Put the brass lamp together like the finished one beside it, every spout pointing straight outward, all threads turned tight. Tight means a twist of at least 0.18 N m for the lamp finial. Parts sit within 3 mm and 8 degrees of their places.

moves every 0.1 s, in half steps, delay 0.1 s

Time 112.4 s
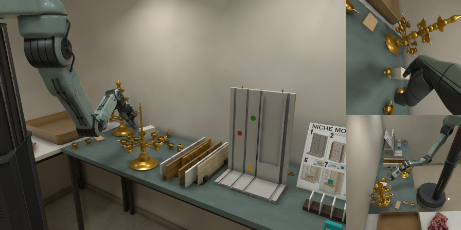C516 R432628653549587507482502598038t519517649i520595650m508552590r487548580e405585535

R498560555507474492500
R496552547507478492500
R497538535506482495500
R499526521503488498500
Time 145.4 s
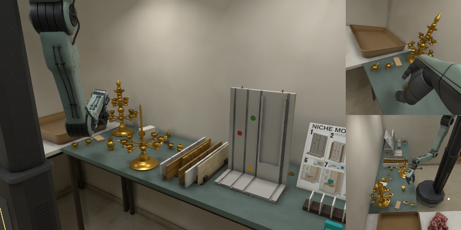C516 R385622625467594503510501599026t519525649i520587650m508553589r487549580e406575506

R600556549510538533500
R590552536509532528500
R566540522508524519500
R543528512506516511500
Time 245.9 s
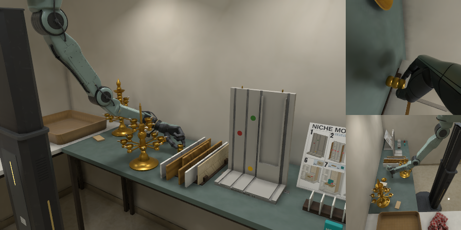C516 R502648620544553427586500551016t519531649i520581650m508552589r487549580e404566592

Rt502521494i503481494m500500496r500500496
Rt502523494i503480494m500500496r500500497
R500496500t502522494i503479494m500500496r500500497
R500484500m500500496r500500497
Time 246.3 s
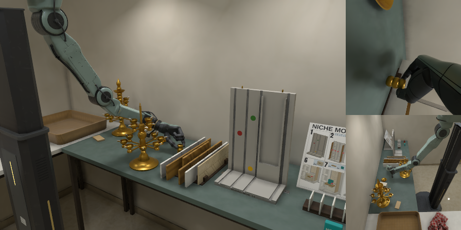C516 R502649620544553427586500551014t520532648i521579649m508552584r487549574e404566592

R500466500
R492446499499502498500m500500496r500501497
R484428500
R476416499497506500500m500501497r500501497
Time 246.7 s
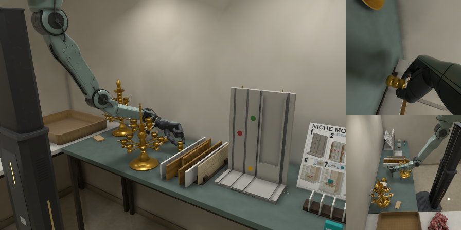C516 R502642620543553427586500551014t520532648i520580650m508552580r487549571e399569588

R471406495496510498500
R471396495495510497500
R475388494495510497500m500502499r500502499
R478380492498510497500
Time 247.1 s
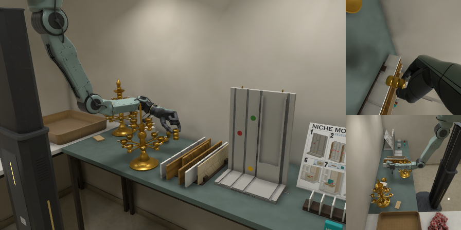C516 R496621619540551424588500547015t520532648i520580650m508553577r487550568e392573582

R482378486499510498500
R482380481499510498500
R480382478499508498500
R471386469499508498500
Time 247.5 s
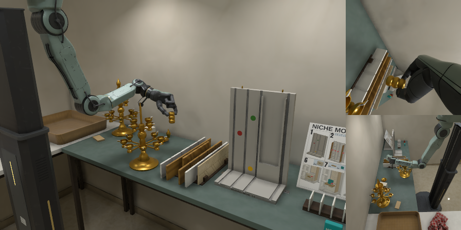C516 R491595616536551422591499541015t520532648i520580650m508554576r487552568e390574580

R459392461500508500500
R444402455
R431416448500506500500
R418434445500506500500
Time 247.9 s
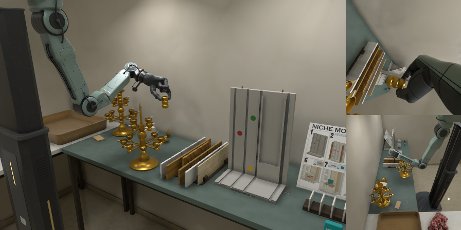C516 R482572608533552421592499538015t520532648i520580650m508554576r487552568e387575578

R410452444500506500500
R415470450500506500500
R427482459
R444492471500504500500
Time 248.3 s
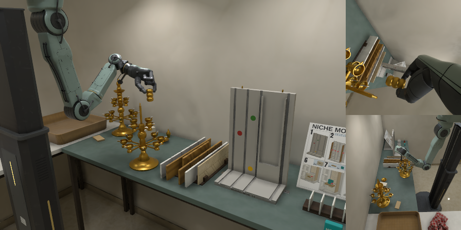C516 R463561596532553422593498536015t520532648i520580650m508554576r487552568e379578570

R461500480
R477502487
R492500496
hold
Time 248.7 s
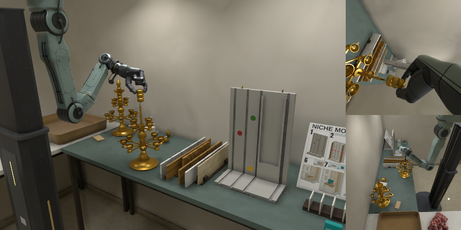C516 R453560591531554421594497535015t520532648i520580650m508554576r487552568e374579564

R501500502498502501500
hold
hold
R498502501
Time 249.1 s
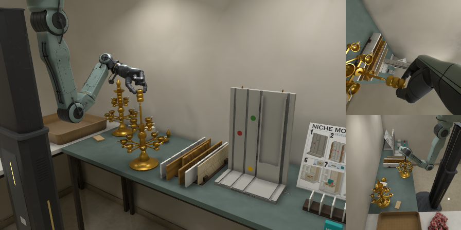C516 R453561591530553421594498534015t520532648i520580650m508554576r487552568e375579565

R498506501497500500500
R498510501496500498500t500521494
R500510500496500498500
R500510500496500498500
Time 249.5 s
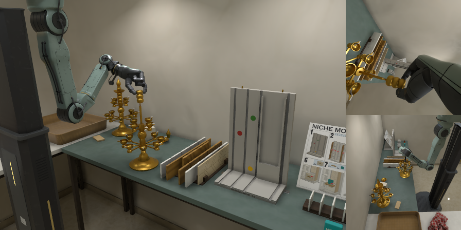C516 R453562591530552420594498534015t520532648i520580650m508554576r487552568e374579564

R500510500
R500510500
R500510500
R500510500
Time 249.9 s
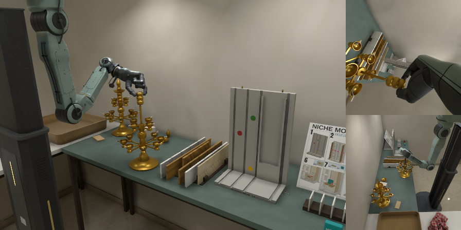C516 R453564591530550419594498534015t520532648i520580650m508554576r487552568e373579562

R498510501
R497510500
R499508498
R500508500
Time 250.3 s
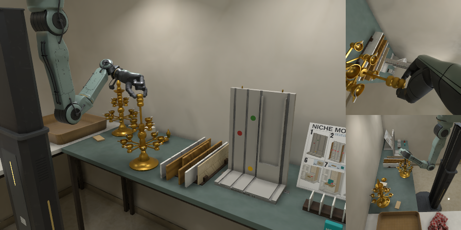C516 R453567591530550419594498534015t520532648i520580650m508554576r487552568e372579561

R500510500
R500508500
hold
hold
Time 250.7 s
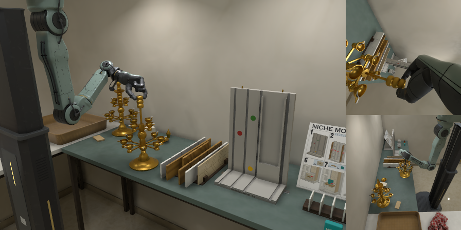C516 R453569591530550419594498534015t519532648i520580650m508554576r487552568e372579560

R500514500
R500534500
R500556500
R500570500
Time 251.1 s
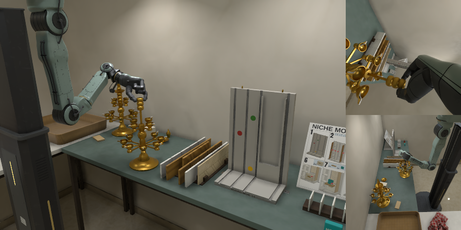C516 R453572591530550419594498534015t519532648i520580650m508554576r487552568e371579558

R500564500500498500500
R499548498
R500534500
R500524500
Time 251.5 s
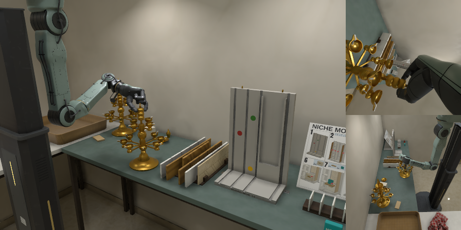C516 R453587591531550419594498535015t519532648i520580650m508554576r487552568e368579553

R500520500
R500516500
R500508500t503521494
hold
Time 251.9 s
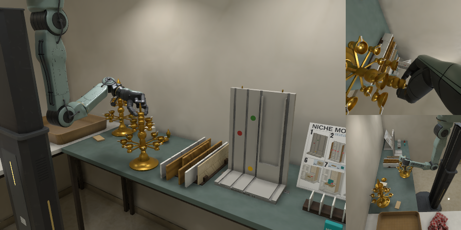C516 R453591591531550419594498535015t519533648i520580650m508554576r487552568e367579552

hold
Rt502511497i502489497
R500500500t499500500i500499500
Rt500499500i500501500
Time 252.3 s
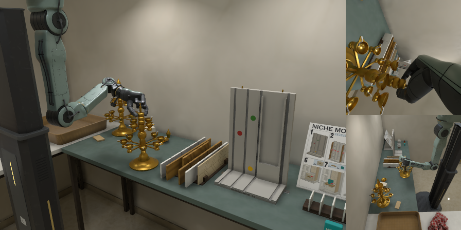C516 R453591591531550419594498535016t519532648i520580650m508554576r487552568e367579552

hold
Rt500500499i500501500
Rt500499500
Rt500495500i499505500m500500501r500500501
Rt500494501i499506500m500499506r500498505
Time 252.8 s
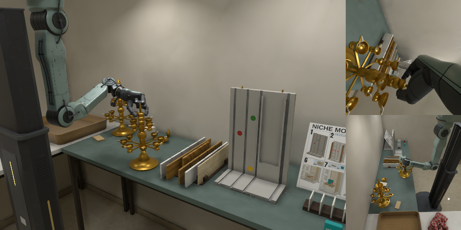C516 R453591591531550419594498535019t518530648i520582650m508554576r487552568e367579552

Rt501496501m500500507r500497508
Ri500501500m500500507r500497508
R500496500i500501500m500500505r500499506
R500482500t500498500i500501500m500500503r500500504
